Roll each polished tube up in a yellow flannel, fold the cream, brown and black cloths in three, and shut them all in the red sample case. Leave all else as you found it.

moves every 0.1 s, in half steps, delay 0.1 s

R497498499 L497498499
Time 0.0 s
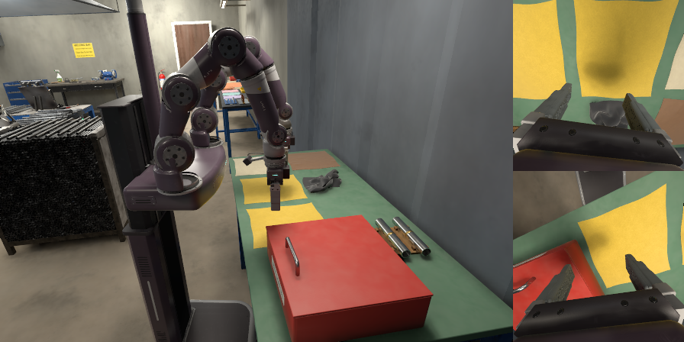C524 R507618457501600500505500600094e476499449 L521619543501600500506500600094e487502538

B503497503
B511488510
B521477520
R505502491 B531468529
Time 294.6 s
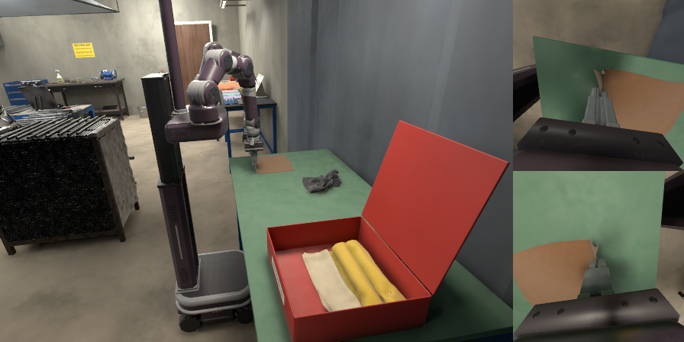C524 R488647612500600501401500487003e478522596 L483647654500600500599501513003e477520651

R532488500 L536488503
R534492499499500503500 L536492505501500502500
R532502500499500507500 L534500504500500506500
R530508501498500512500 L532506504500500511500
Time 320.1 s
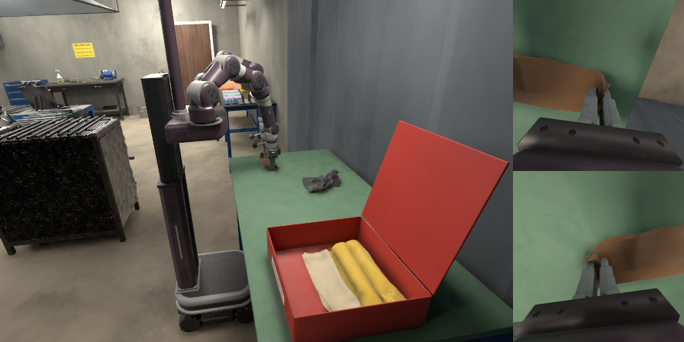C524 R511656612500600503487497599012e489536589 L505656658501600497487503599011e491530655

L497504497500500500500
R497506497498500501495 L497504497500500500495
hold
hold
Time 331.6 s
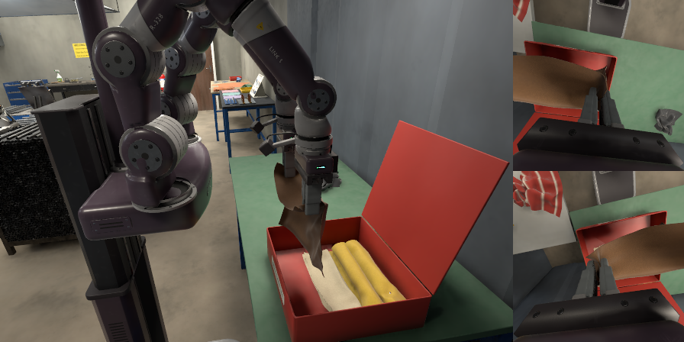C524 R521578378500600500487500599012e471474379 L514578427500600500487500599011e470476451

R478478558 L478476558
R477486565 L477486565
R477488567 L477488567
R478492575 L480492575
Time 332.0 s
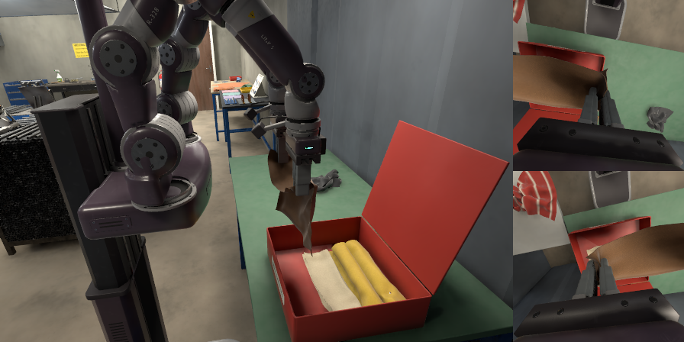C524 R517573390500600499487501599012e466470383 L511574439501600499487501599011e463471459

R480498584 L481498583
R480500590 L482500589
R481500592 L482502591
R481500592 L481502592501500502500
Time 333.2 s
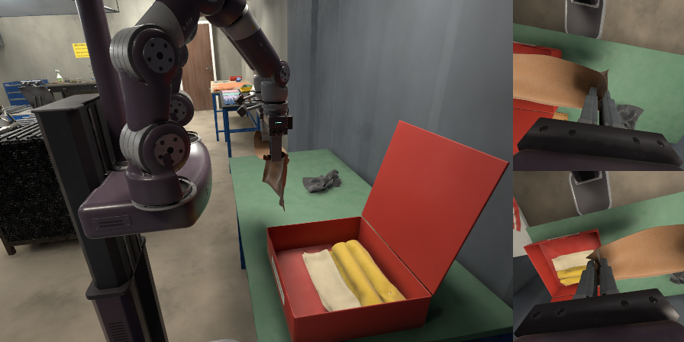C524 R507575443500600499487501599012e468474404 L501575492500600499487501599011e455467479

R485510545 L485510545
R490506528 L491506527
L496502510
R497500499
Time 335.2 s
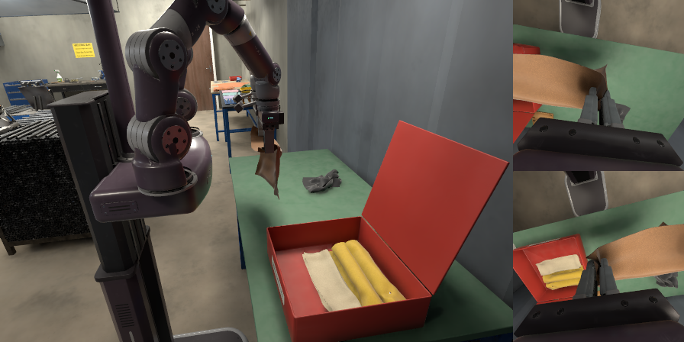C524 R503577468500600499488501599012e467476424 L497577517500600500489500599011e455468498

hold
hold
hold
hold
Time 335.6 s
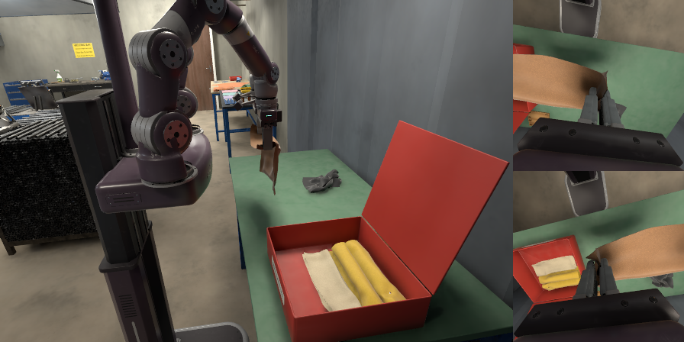C524 R502576470500600500489500599012e466476430 L497577520500600500489500599011e454468504

R496500512500500500500
hold
hold
hold
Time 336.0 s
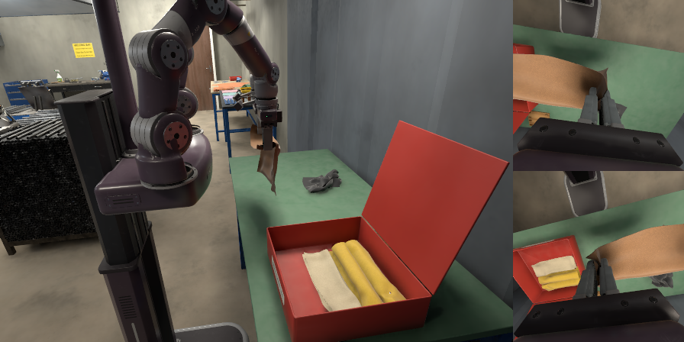C524 R502577472500600500489500599012e466476431 L497577521500600500489500599011e454468505

hold
hold
hold
hold
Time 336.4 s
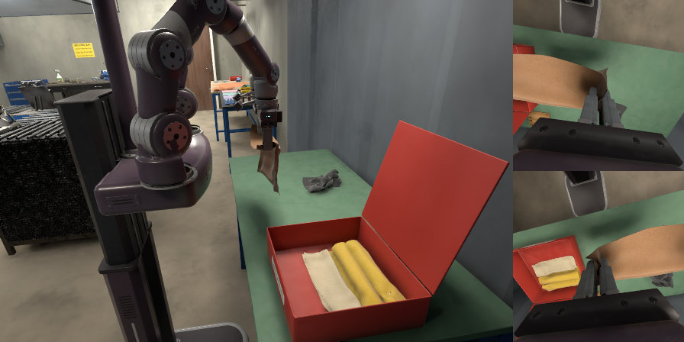C524 R502577471500600500489500599012e466476431 L497577520500600500489500599011e454468505

hold
hold
hold
hold
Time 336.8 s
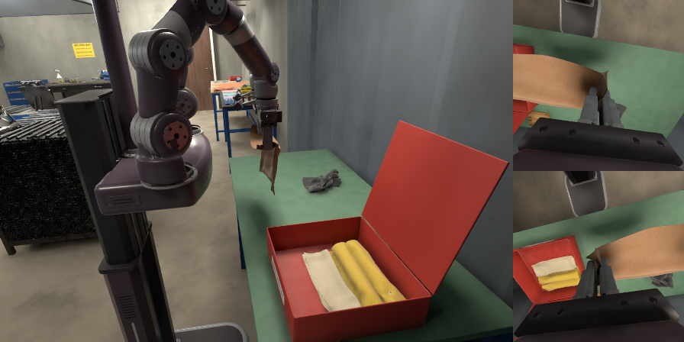C524 R502577471500600500489500599012e466476431 L497577521500600500489500599011e454468505

hold
hold
hold
hold
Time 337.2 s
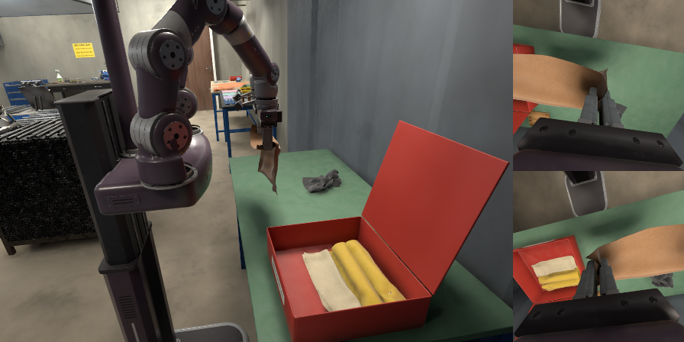C524 R502577471500600500489500599012e466476431 L497577521500600500489500599011e454468505

hold
hold
hold
hold
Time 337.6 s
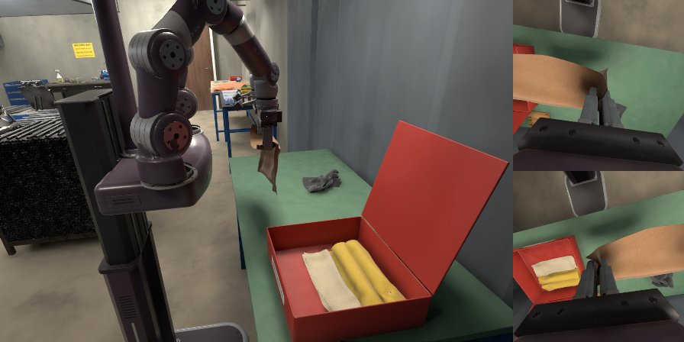C524 R502577471500600500489500599012e466476431 L497577521500600500489500599011e454468505

hold
hold
hold
hold
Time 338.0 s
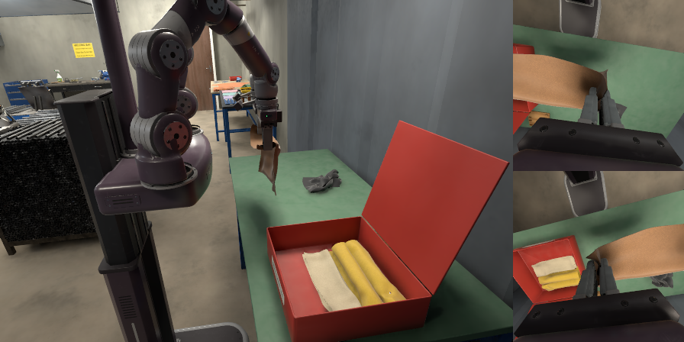C524 R502577471500600500489500599012e466476431 L497577521500600500489500599011e454468505

hold
hold
hold
hold
R488530496 L488530496
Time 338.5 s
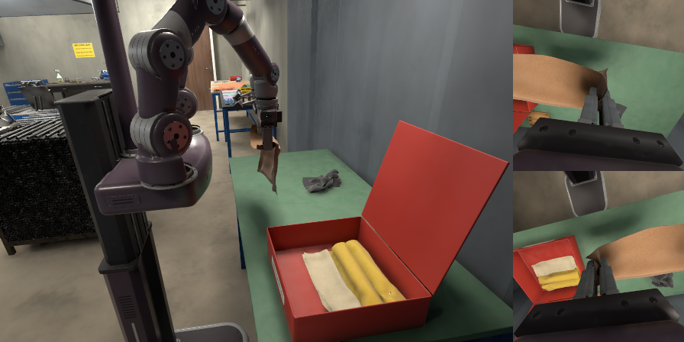C524 R502577471500600500489500599012e466476431 L497577521500600500489500599011e454468505

R479564496 L477562496
R477580496500498500500 L471578497500498500500
R477578496 L473576496
R474578495 L472576494
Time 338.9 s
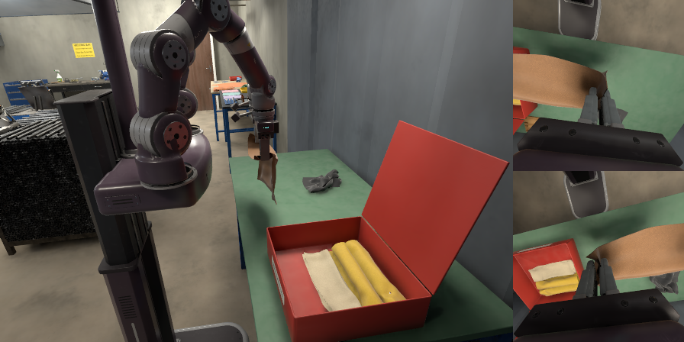C524 R499587471500600500489500599012e468480435 L494588520499600500489500599011e460471507

R476576494 L472574494
R483564494 L478562494501498497500
R490554496 L488552496
R492548497 L492548497
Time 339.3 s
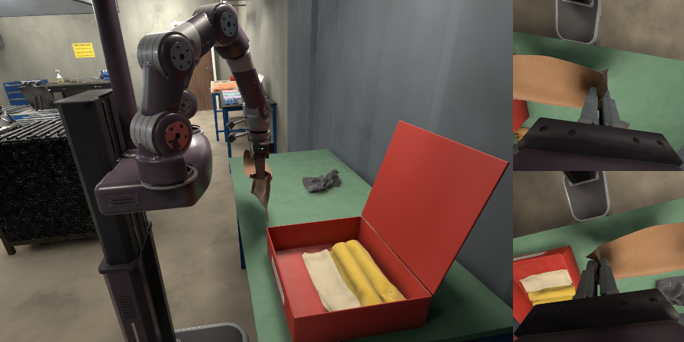C524 R495603471500600500488500599012e471488441 L489603520500600500488500599011e469480511

R497546497 L497546497
R511540500 L511540500
R526536500 L526534500
R536532503 L535530501
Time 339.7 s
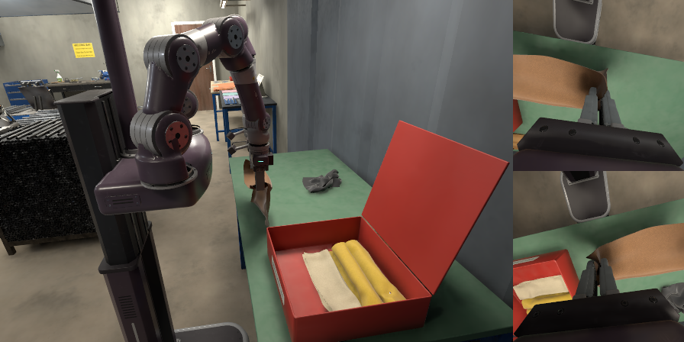C524 R495613471499600500488500599012e475495445 L489613520500600500487500599011e477488514

R538530502 L538530502
R536530503 L538530502
R536530503 L535530501
R536530503 L536528503
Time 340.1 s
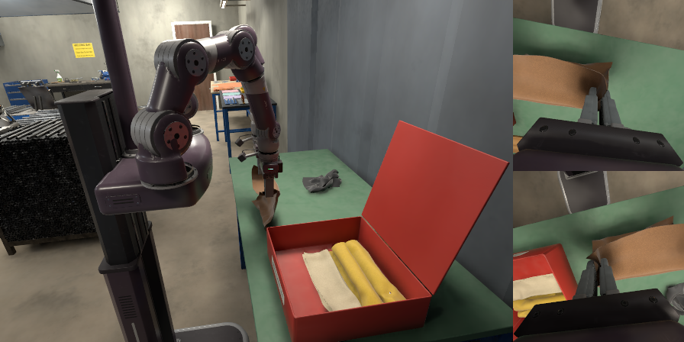C524 R503620472499600500488500599012e481502447 L497620521500600500487500599011e484495515

R538528502 L538528502
R538528504 L538528502
R538530502 L538530502
R538532502 L538532502
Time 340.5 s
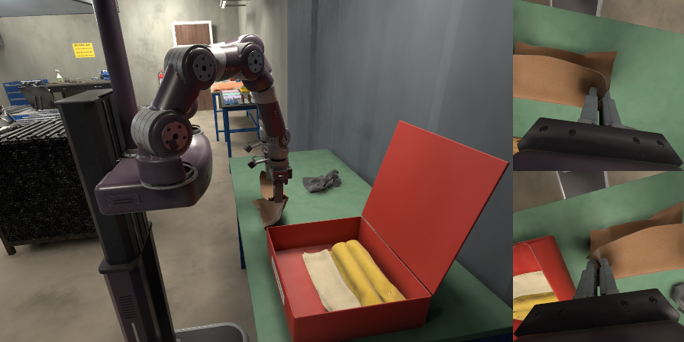C524 R511627473499600500488500599012e487509448 L505627522500600500487500599011e489502516

R538532504 L538532502
R538534502 L538532502
R536534503 L536532503
R536534503 L536532503
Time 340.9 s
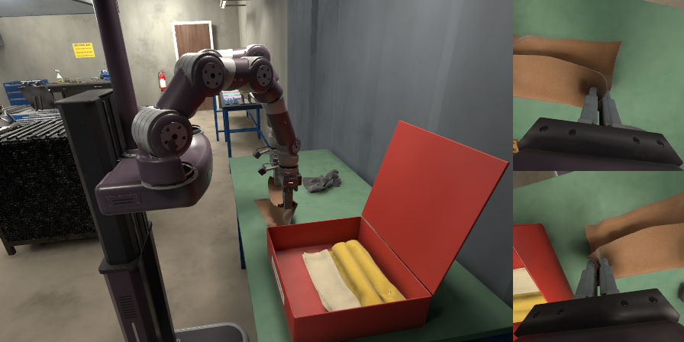C524 R520634474499600500488500599012e492518449 L514634523500600500487500599011e494510516

R538532504 L538532502
R538532504 L540534503
R538534504 L538534502
R538534502 L540532503
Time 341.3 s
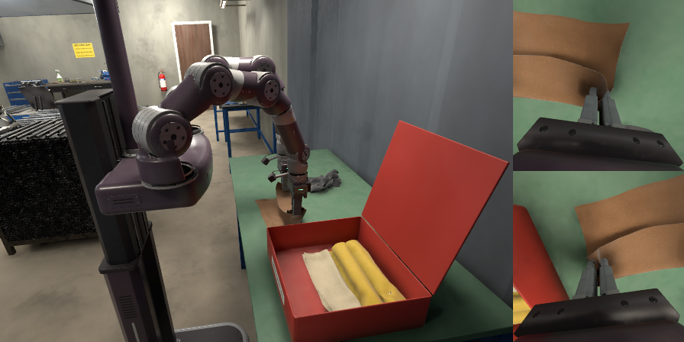C524 R528642475499600500488500599012e497527449 L522642524500600500487500599011e498519516

R536530503 L536530503
R524518501 L522518502
hold
hold
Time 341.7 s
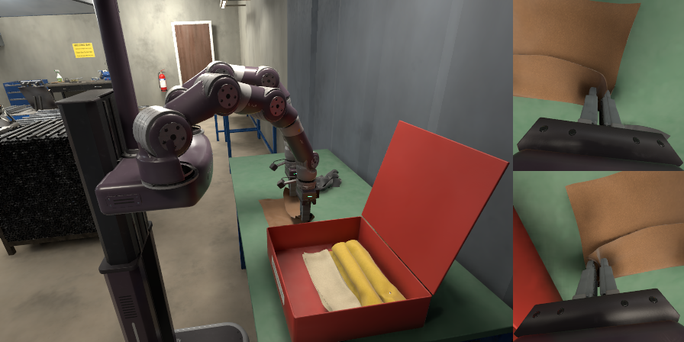C524 R535648476499600500488500599012e500537449 L529648525500600500487500599011e501527516

R495498498502498499500 L497496497
hold
R499498498
hold
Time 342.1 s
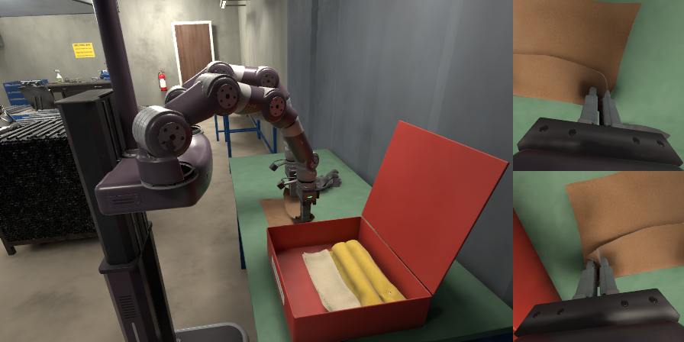C524 R535648476500600500487500599012e500537449 L529648525500600500487500599011e501527516

hold
hold
R498496501
hold
R499498498
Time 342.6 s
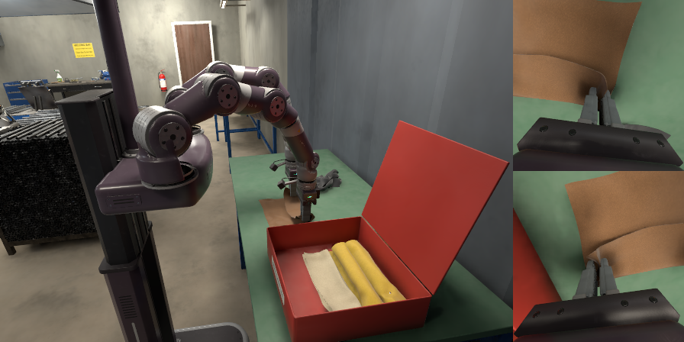C524 R535648476500600500487500599012e500537449 L529648525500600500487500599011e501527516

hold
hold
R501510497 L501508497
R503520497 L503520497
R503526497 L504526499
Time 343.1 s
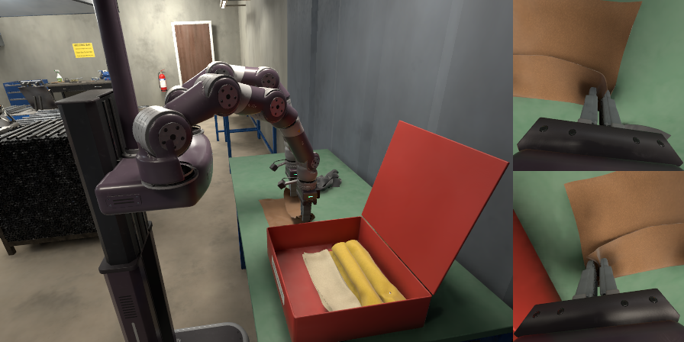C524 R536649476500600500487500599012e501538449 L529649525500600500487500599011e501528516

R504524499 L504524499
R501514497 L501514497
hold
hold
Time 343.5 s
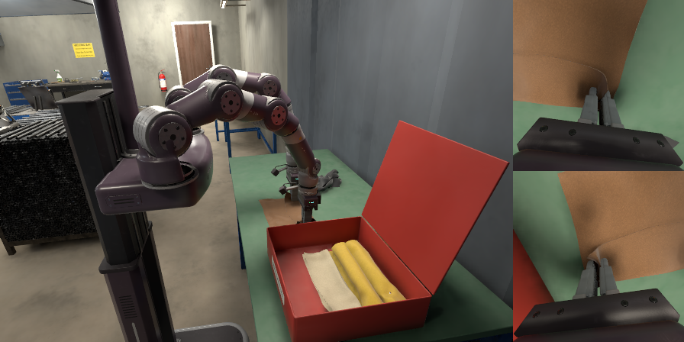C524 R537654476500600500487500599012e501543449 L531654525500600500487500599011e502533516

R497498499
hold
R499498498500500500536 L499498498500500500536
hold
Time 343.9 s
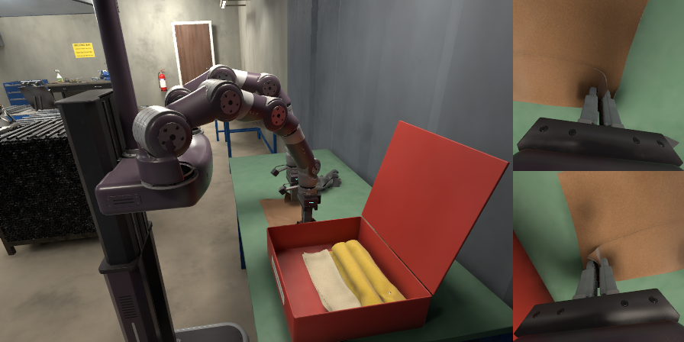C524 R537654476500600500487500599012e501543449 L530654525500600500487500599011e502533516

hold
hold
hold
hold
R499482492 L499482507
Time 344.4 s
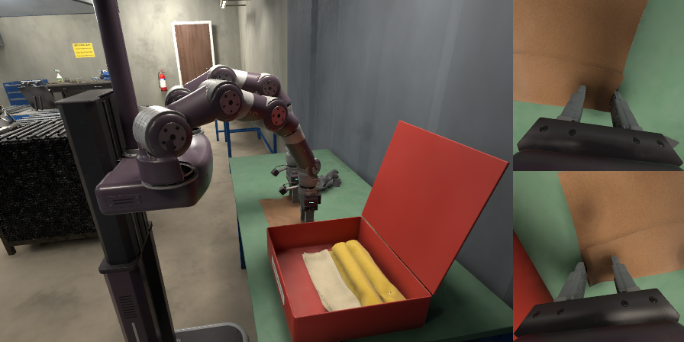C524 R537654476500600500487500599048e501543449 L531654525500600500487500599047e502533516

R500466485 L496466512
R496448489 L492448507
R488444496500498500500 L487442499501502502500
R481460501500486500500 L484458493501516502500
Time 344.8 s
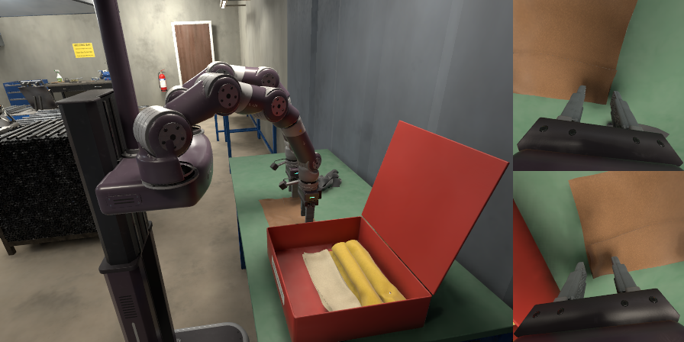C524 R536646474500600501487499599048e501536448 L530646526501600500488500599047e501528517

R477484501500472500500 L480482493500528500500
R476496499500466500500 L477496492500534500500
R478496498500464500500 L477498492500536500500
R478496498498464501500 L477496492500536500500
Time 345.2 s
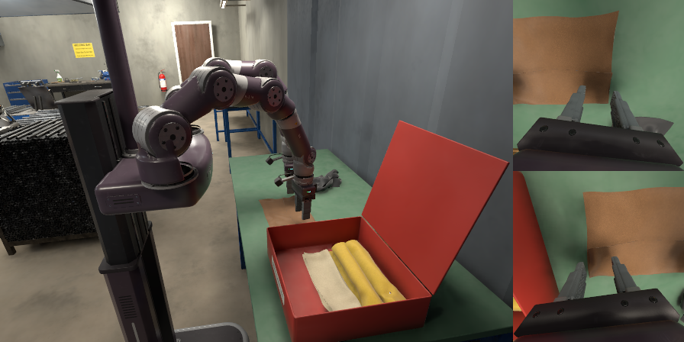C524 R532643475500600501468499595048e499530448 L526643525500600500507500600047e499522517

R476496499500464500500 L477496492500536500500
R476496499501466502500 L477496490500536500500
R476496499501466502500 L477496492500536500500
R476496499500464500500 L477496492500536500500
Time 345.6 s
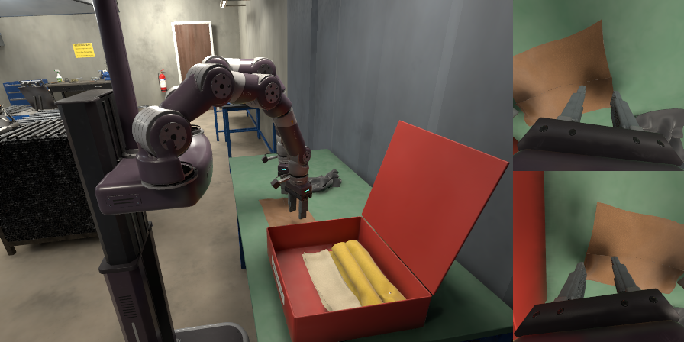C524 R528642475500600500445499583048e497528449 L521642524501600500534500594047e498520516

R476496499500464500500 L477496492500534500500
R476496499500464500500 L477496490500534500500
R476498499500464500500 L477496492500536500500
R475502497500466500500 L477500492501536502500
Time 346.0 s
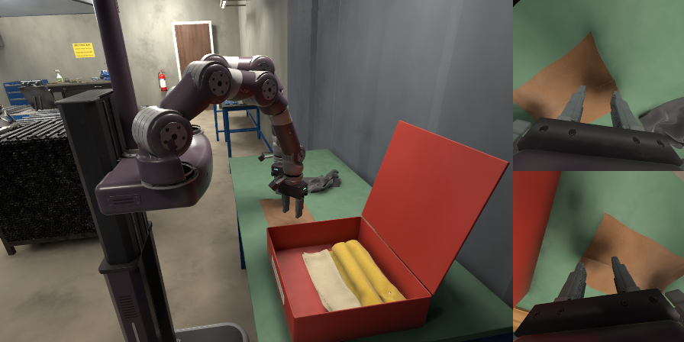C524 R523642475500600500425500566048e495526450 L517642522501600500557499582047e497518516

R476504499500466500500 L475506491501534502500
R473508498501464502500 L475508491500536500500
R473510498501464502500 L473508491498536501500
R473508498500466500500 L475508493498534501500
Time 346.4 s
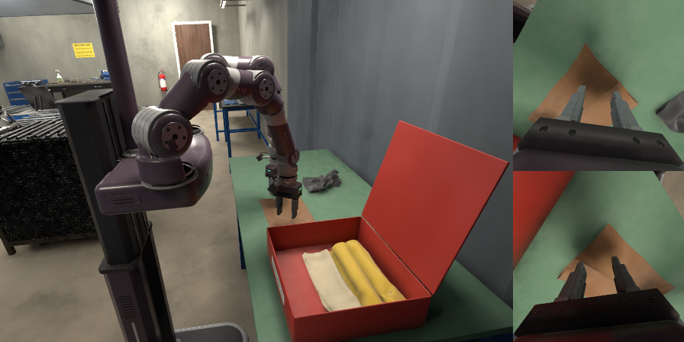C524 R518643475499600500410499544048e493525452 L512643521500600500576500565047e497518516

R475508497500466500500 L473508491500534500500
R473508498500464500500 L475508491500536500500
R473508496501464502500 L475508491500536500500
R475508497503464501500 L475508491500536500500
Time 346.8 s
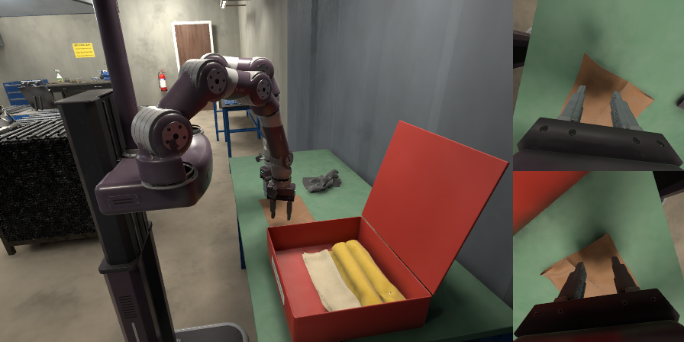C524 R512646475499600500402499519048e491526453 L507646520500600500590500543047e497519516

R476508499502466499500 L473508491500536500500
R473508498500466500500 L475506493500536500500
R473508498500468500500 L475506493500532500500
R484504498500478500500 L484504493500520500500
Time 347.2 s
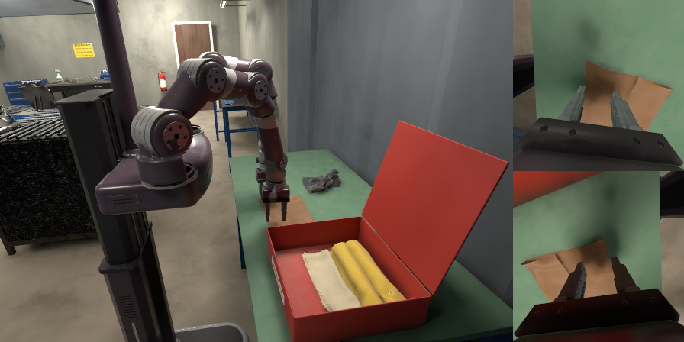C524 R507648475499600500400499494048e489527454 L502648518499600500598501518047e495521516

Le525500507
R499498498 Le529498508
Le530498510
L497498499
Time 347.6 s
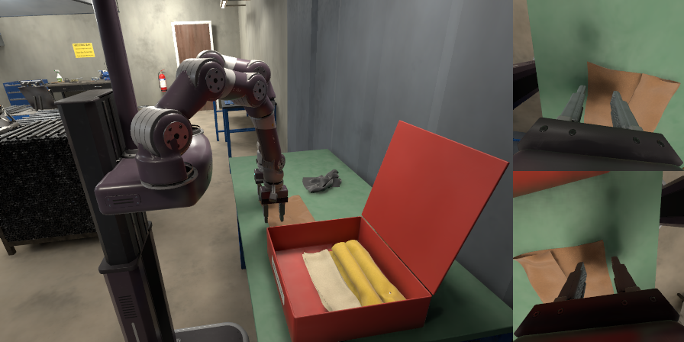C524 R506648475499600500401499487048e488527455 L501648518499600500599501512047e494522515

hold
R497502499 L497502499
R498522501 L491520499
R499538503 L486536501
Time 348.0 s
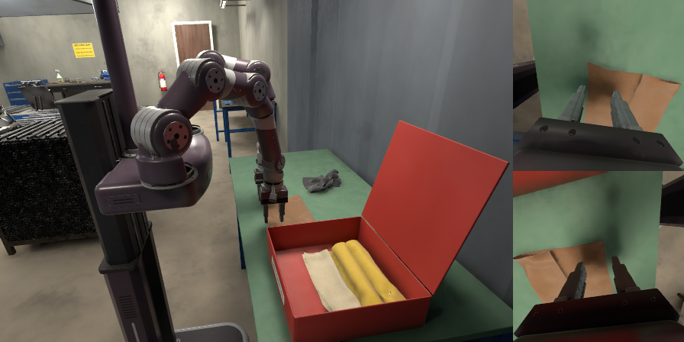C524 R506649475499600500401499488048e488527455 L501649518499600500599501512047e494522515

R499534503 L489532500e500534504
R498520501 L496518500e510520503
R497514499 L497510497e512512504
R499510496 L497510497
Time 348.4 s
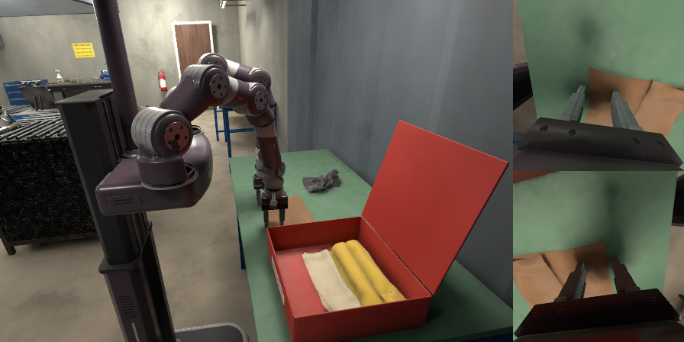C524 R506655476499600499401499488048e488534456 L499655518499600499599501512047e494528516

R499506496
hold
hold
R499504496501500502497 L499502498500500500497
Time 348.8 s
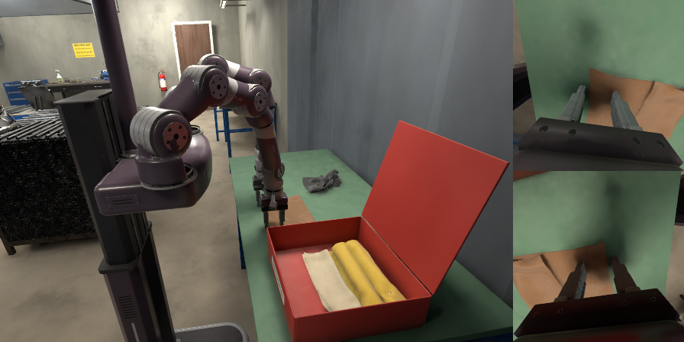C524 R506656476500600500401500488047e488535456 L499656518500600500599500512047e495529516

hold
R497504497499500503497 L497502497501500502497
hold
R496504495499500503497 L495502498499500503497
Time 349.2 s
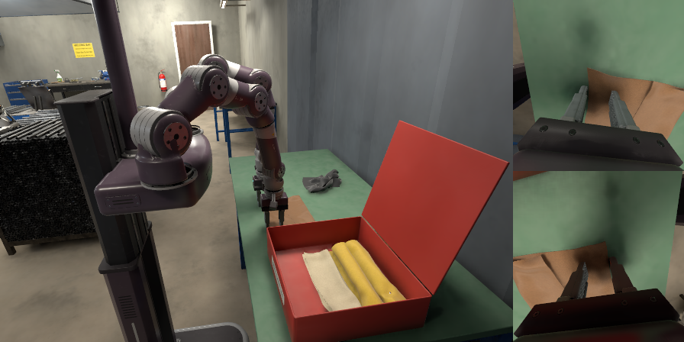C524 R507656476499600500401500488042e489535456 L499656518500600500599500513041e495529516

hold
R494504496501500502497 L495502498499500503497
hold
R496504495499500503497 L497502497500500500497
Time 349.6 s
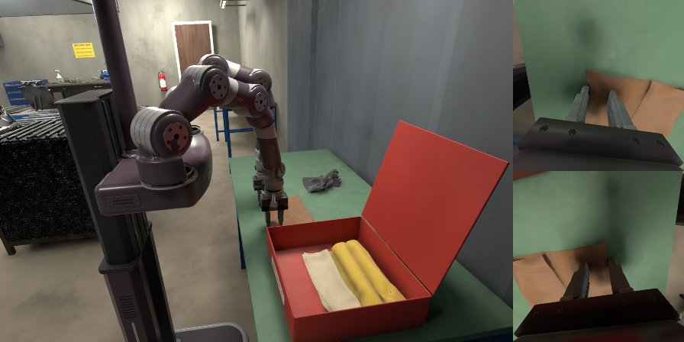C524 R507656476500600501401500488036e489535456 L499656518500600500599500512035e495529516

hold
R496504495499500503497 L495502498499500503497
hold
R496504495501500502497 L497502497499500503497
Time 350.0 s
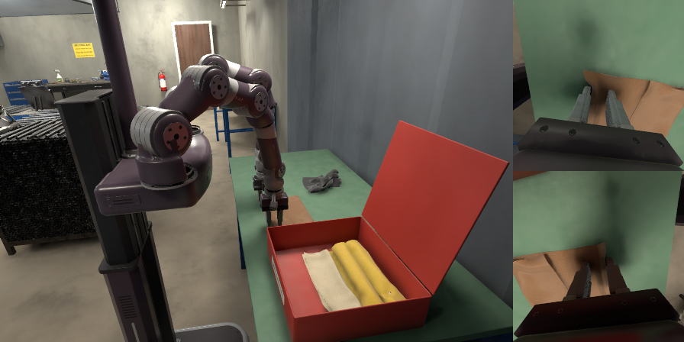C524 R507656476499600500401499487030e489535456 L499656518500600500599500512030e495529516

hold
R494504496498500501497 L497502497500500500497
hold
R496504495499500503497 L495502498501500502497
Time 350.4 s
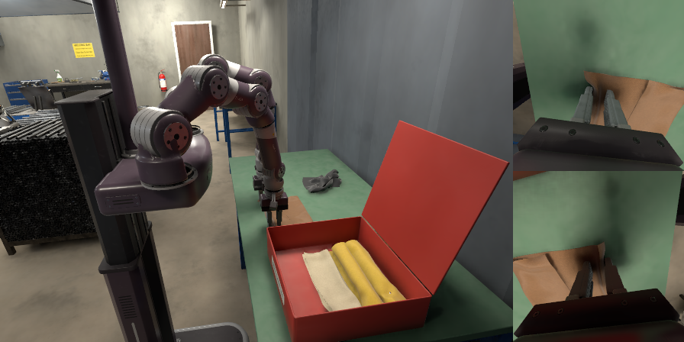C524 R506656476500600500401500487025e489535456 L499656518500600500599500512024e495529516

hold
R496504495501500502497 L497502497499500503497
hold
R496504495498500501497
